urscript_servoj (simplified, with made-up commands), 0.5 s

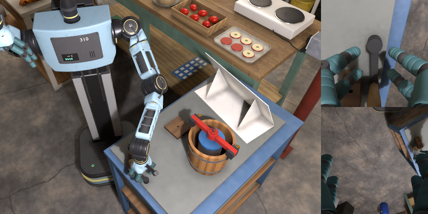R joints -23 147 65 83 -38 113 138, 372 -176 593, 0 0 -100, 0 100 0, 112, tips 19 -66 131, 19 66 131, -19 66 131, -19 -66 131. L joints 50 18 -46 59 -137 90 -29, 573 186 58, 0 0 -100, 57 -82 0, 38, tips 19 27 131, 19 -27 131, -19 -27 131, -19 27 131. Torso joints 766. Base. Camera 1142 152 1199, -62 13 -77, 20 98 0
right: servoj([-0.3928, 2.5574, 1.1368, 1.4482, -0.6568, 1.9726, 2.4094])
right: rq_move(0)
right: set_thumb([0.019, -0.066, 0.131])
right: set_index([0.019, 0.066, 0.131])
right: set_middle([-0.019, 0.066, 0.131])
right: set_ring([-0.019, -0.066, 0.131])
left: servoj([0.8708, 0.3079, -0.8072, 1.0225, -2.3834, 1.5777, -0.5147])
left: rq_move(169)
left: set_thumb([0.019, 0.027, 0.131])
left: set_index([0.019, -0.027, 0.131])
left: set_middle([-0.019, -0.027, 0.131])
left: set_ring([-0.019, 0.027, 0.131])
set_torso([0.766])
set_base([0.000, 0.000, 0.0000])

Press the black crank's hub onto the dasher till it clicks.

left: servoj([0.8636, 0.2794, -0.8272, 0.9295, -2.3902, 1.5004, -0.5523])
left: rq_move(168)
left: set_index([0.019, -0.028, 0.131])
set_base([0.000, 0.000, -0.0002])
